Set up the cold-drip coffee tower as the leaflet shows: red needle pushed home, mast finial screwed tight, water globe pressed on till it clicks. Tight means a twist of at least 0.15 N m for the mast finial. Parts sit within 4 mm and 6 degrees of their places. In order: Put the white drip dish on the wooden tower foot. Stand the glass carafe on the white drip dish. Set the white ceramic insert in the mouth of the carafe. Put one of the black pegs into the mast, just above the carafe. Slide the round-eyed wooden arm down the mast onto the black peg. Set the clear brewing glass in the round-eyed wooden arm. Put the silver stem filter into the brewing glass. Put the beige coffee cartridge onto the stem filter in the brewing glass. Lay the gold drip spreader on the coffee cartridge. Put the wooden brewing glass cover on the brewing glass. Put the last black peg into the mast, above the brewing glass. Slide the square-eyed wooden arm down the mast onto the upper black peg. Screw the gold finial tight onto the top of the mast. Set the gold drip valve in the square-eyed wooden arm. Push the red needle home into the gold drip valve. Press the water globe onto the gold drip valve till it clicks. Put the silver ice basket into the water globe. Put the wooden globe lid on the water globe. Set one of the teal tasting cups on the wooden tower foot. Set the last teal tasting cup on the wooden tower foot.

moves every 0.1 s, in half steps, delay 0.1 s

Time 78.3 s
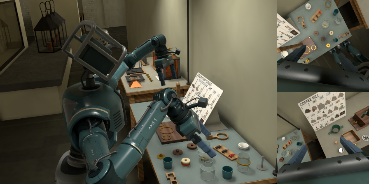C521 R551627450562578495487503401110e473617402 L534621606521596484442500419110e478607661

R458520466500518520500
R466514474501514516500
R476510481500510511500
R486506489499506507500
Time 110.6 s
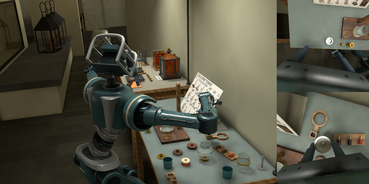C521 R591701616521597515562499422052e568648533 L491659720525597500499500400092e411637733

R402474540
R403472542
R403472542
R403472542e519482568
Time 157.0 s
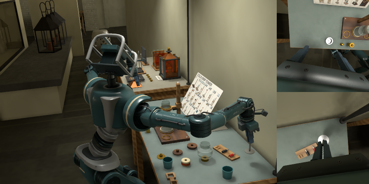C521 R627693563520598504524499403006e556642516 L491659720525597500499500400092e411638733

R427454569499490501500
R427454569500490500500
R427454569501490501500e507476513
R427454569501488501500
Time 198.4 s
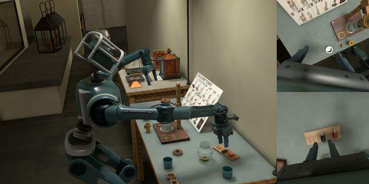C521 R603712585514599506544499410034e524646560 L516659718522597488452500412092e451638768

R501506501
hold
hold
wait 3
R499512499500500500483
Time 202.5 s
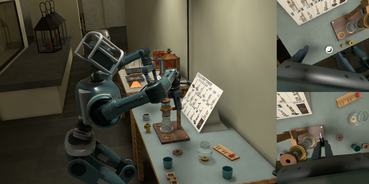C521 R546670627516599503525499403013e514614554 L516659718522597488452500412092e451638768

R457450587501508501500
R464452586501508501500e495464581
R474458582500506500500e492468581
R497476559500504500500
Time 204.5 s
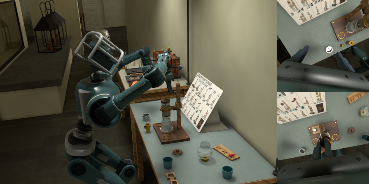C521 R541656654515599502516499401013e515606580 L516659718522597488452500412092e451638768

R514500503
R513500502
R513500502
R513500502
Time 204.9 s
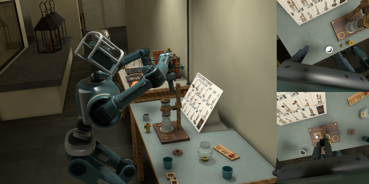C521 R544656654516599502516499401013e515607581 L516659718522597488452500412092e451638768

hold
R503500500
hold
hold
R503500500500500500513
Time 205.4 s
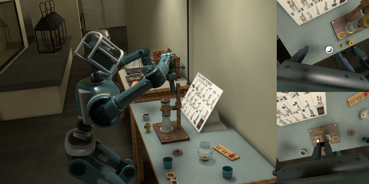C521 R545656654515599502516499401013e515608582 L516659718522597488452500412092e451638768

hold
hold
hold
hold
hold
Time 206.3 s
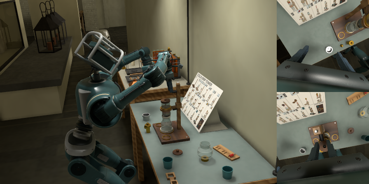C521 R540653653516599502516499401026e514605580 L516659718522597488452500412092e451638768

R464506443500518500500
R484528415500528497527
R497540400500534497500e487506412
R498540398499536499500e481508412
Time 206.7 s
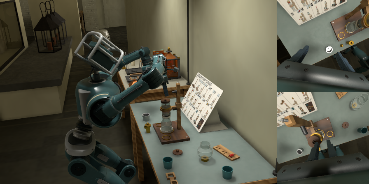C521 R533656639517598499500499400031e512603568 L516659718522597488452500412092e451638768

R497542400499536499500e478514415
R498542398499536499500e475520418
R497542397499538499500e471522419
R495542398499538499500e470526421
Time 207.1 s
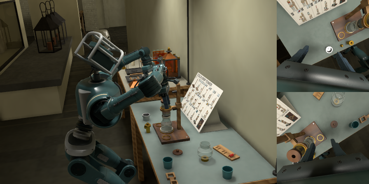C521 R533665617518598494473499404053e507606550 L516659718522597488452500412092e451638768

R497540400499536499500e467532423
R497540400499536499500e461536426
R497542400499536499500e458540429
R497542397497536497500e454546430
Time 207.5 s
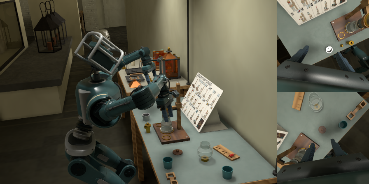C521 R532674595517598489448500415053e499613532 L516659718522597488452500412092e451638768

R497542397497536497500e450550435
R497540400497536497500
R495540398496536499500
R495542398497536500500
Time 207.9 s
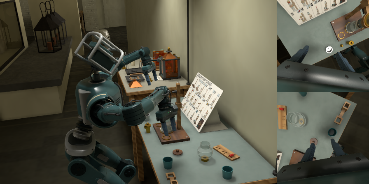C521 R531683573515597483427500432053e489624518 L516659718522597488452500412092e451638768

R497542400499536499500
R497540397496536499500
R497540397496536499500
R497542397496536499500
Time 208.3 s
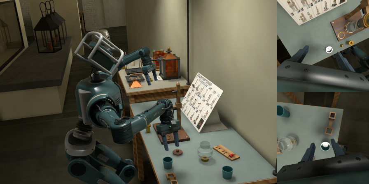C521 R530692551510597478411499454053e476639508 L516659718522597488452500412092e451638768

R495542398496536499500
R495542401496536499500
R498544412496534499500
R498548429497528500500
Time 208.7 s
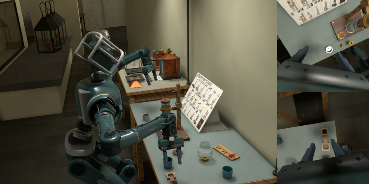C521 R529702529505596474402499479053e464650504 L516659718522597488452500412092e451638768

R499544456499516499500e487502496
R499536479
R501522493
hold
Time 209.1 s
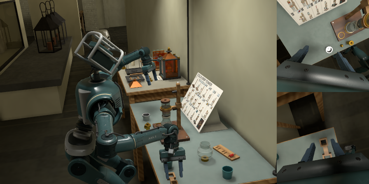C521 R528711521502596473401499489053e460651503 L516659718522597488452500412092e451638768

R501500501500500500500
hold
hold
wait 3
R499516501
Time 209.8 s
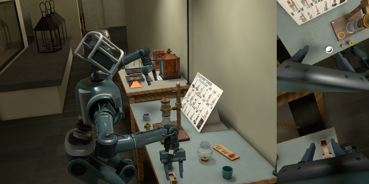C521 R528711521502596473401499489053e460651503 L516659718522597488452500412092e451638768

R499534501
R499544501501500501500
R499542501
R499534501
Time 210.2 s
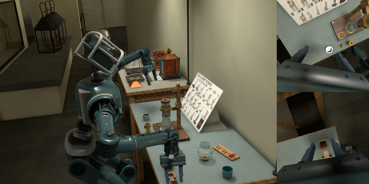C521 R528718521502596473401499489053e461651503 L516659718522597488452500412092e451638768

R500524500
R500514500
hold
hold
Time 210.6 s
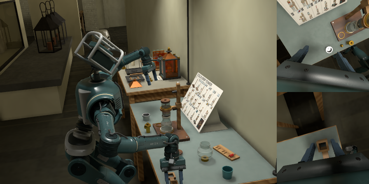C521 R528723521502596473401499489053e462651504 L516659718522597488452500412092e451638768

R500498500500498500460
R500498500500498500460
R500500500500500500460
R500500500500502500460
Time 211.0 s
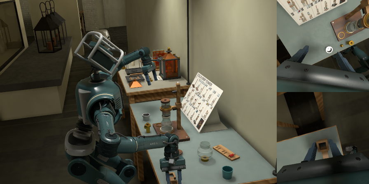C521 R528722521502596473401499488037e462651504 L516659718522597488452500412092e451638768

hold
hold
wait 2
R500480503
R501458510500498500500
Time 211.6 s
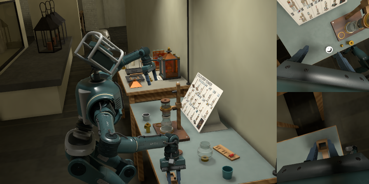C521 R528722521502596473401499489031e462651504 L516659718522597488452500412092e451638768

R504446521500492500500
R507444535500486500500
R511442559500478500500
R515440578499472501500
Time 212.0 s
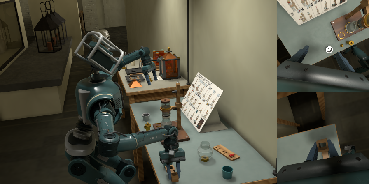C521 R528714525503596474401499485031e462650504 L516659718522597488452500412092e451638768

R516440588499470501500
R516442591501468501500
R518442592501468501500
R519442591500468500500
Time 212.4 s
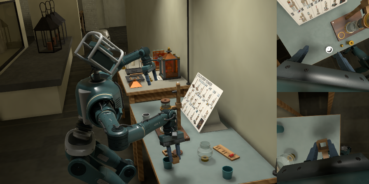C521 R532699544509596475407499462031e473644506 L516659718522597488452500412092e451638768

R519444591500468500500
R516444591503468500500
R518444592503468500500e558452541
R519444591500468500500e558446550
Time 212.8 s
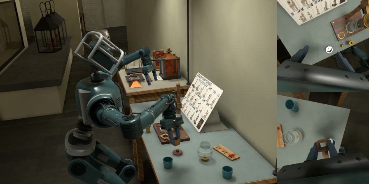C521 R536686564515596478419499441031e487636513 L516659718522597488452501412092e451638768

R519442591500468500500
R518442592500468500500
R516442591500468500500
R518444592501468499500
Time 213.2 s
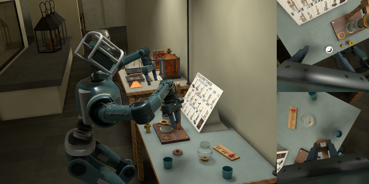C521 R540674584519596482436499424031e499625525 L516659718522597488452501412092e451638768

R518444592503468500500e536458565
R516444591501468501500e532458570
R518442592500468500500
R518442592501468499500
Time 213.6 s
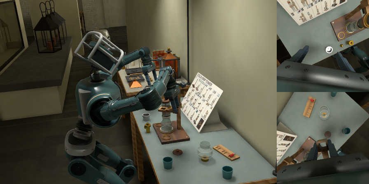C521 R544661604523597488456499410031e507616540 L516659718522597488452501412092e451638768

R518442592501468499500
R516442591501468499500
R516444591500468500500
R518444592500468500500e508474585
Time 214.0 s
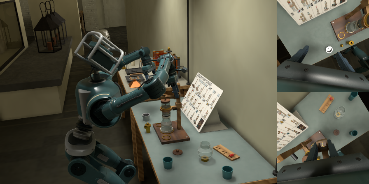C521 R548649624525597494478499402031e513610557 L516659718522597488452501412092e451638768

R518444592500468497500e501472589
R516444591500468497500
R515452586501470499500
R514468576501474499500
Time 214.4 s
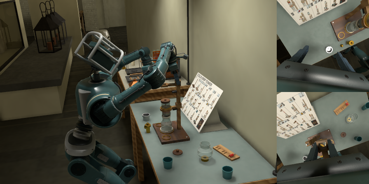C521 R551636644526597500502499400031e514605576 L516659718522597488452501412092e451638768

R509492552501482499500
R505510528500490500500
R504512510
R501506501
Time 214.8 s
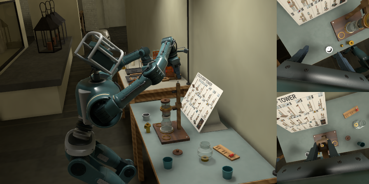C521 R553634656526597504517499401031e513605588 L516659718522597488452500412092e451638768

hold
hold
hold
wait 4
R500508500
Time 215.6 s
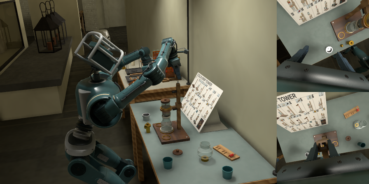C521 R553634656526597504517499401031e514606588 L516659718522597488452500412092e451638768

R500516500501500499500
R500518500
R499516499
R499516499
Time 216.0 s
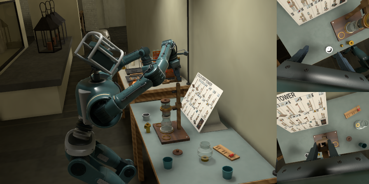C521 R553637656526596504517500401031e514607587 L516659718522597488452500412092e451638768

R500518500
R500522500e503502494
R500526500
R500528500
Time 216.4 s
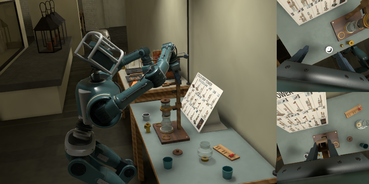C521 R553642656526596504517500401031e515608585 L516659718522597488452500412092e451638768

R500530500
R500528500
R500526500
R500522500
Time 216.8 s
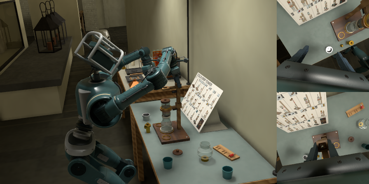C521 R553648656526596504517500401031e517610584 L516659718522597488452500412092e451638768

R500518500
hold
hold
hold
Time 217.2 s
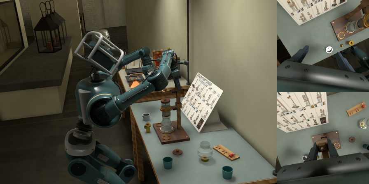C521 R553651656526596504517500401031e518612583 L516659718522597488452500412092e451638768

hold
R500500500500500500513
hold
hold
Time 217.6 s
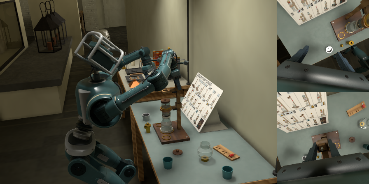C521 R553651656526596504517500401041e518612583 L516659718522597488452500412092e451638768

hold
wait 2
R500478500
R500454500
R493440501500494500500
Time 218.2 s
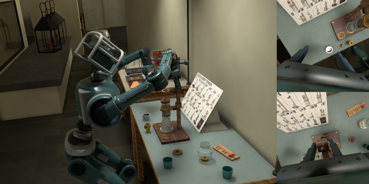C521 R553649656526596504517500401044e518611583 L516659718522597488452500412092e451638768

R482444501500486500500e484474504
R451462498500472503500e487478484
R417482495497456506503e495490466
R401496494497446506500e500498463
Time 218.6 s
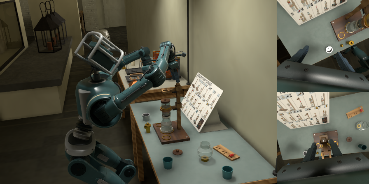C521 R548638656525597507528500404044e515607583 L516659718522597488452500412092e451638768

R401502496497442506500e502504470
R408508498496442507500e503508480
R417516501494442508500e507512490
R426526505496442507500
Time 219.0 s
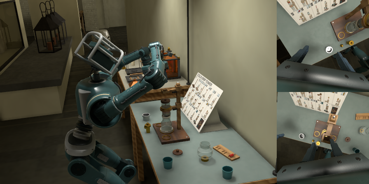C521 R528638655517598513564499423047e515607576 L516659718522597488452500412092e451638768

R433536509494442506500
R442548512493442504500
R450560515493442504500
R460570519494442503500
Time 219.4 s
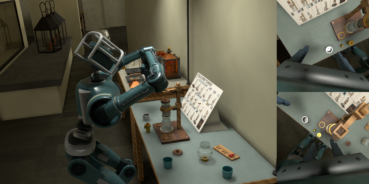C521 R513646657507599514591500458047e518612578 L516659718522597488452500412092e451638768

R467580524494442503500e520544531
R474588528494442503500e518548536
R481594530493444501500e515550538
R484594530494444500500
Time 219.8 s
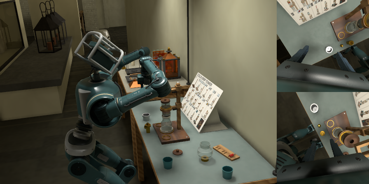C521 R506663662499599510600501500047e522621584 L516659718522597488452500412092e451638768

R487592530496442499500
R488592528496442499500
R487592530494442497500
R487594530496444496500
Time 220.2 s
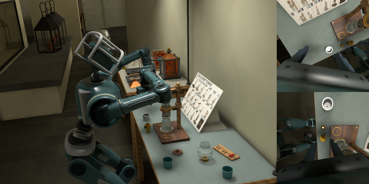C521 R503683668496600505591502542047e524633593 L516659718522597488452500412092e451638768

R487594530497446497500e495544541
R491588525497450497500
R493578518499458496500
R494562511500476497500
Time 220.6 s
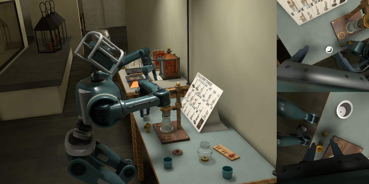C521 R500703674497600500567502575047e523643603 L516659718522597488452500412092e451638768

R497544506501492499500
R500522503
hold
hold
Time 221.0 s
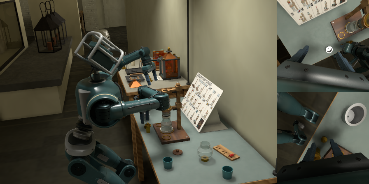C521 R499713676499600499558501582047e522649605 L516659718522597488452500412092e451638768

hold
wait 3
R506516500499500499500
R508532500
R506540500500498497500
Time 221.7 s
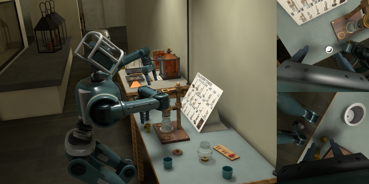C521 R500714676499600499558501581047e522649605 L516659718522597488452500412092e451638768

R503538500500498497500
R501532501
R500524500
R500512500
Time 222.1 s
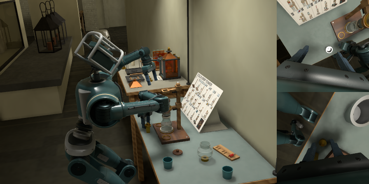C521 R501722676500600499557501582047e522654606 L516659718522597488452500412092e451638768

R500504500
hold
R500500500500500500460
R500500500500500500460
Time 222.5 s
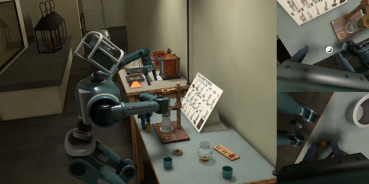C521 R501724676500600499557501582047e522654606 L516659718522597488452500412092e451638768

R500500500500500500460
R500500500500500500466
hold
hold
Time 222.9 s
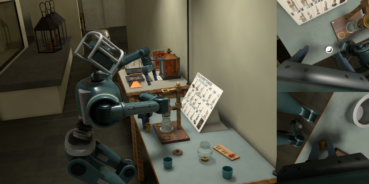C521 R501724676500600499557501582025e522654606 L516659718522597488452500412092e451638768

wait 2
R500480500
R499460499e503472497
R497446497
R494438497
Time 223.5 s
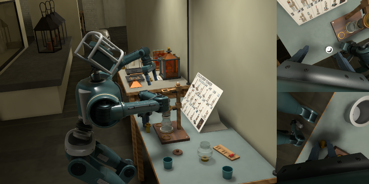C521 R501720676501600499557501582025e522652606 L516659718522597488452500412092e451638768

R490422493
R486408489
R482400487
R482400487e496442493
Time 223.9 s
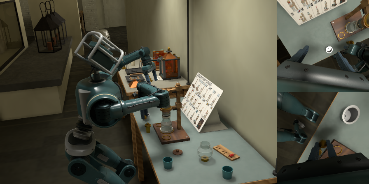C521 R499703674500600499557500582025e523643604 L516659718522597488452500412092e451638768

R487398487
R494398486
R506400483
R521402482
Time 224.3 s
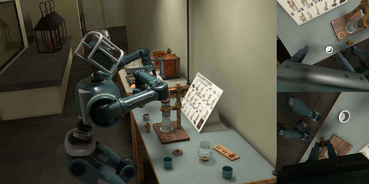C521 R496681672500600499558500582025e522632602 L516659718522597488452500412092e451638768

R538408482e493454476
R552416479e488440467
R567426479e486444466
R578434479e483448469
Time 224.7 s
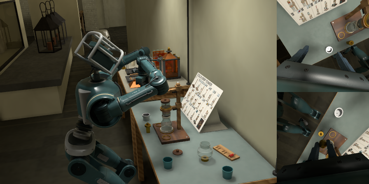C521 R503661667500600499557501582025e520621596 L516659718522597488452500412092e451638768

R584442479e485458476
R586444479e483460483
R589448480e486470494
R589450480e484474504
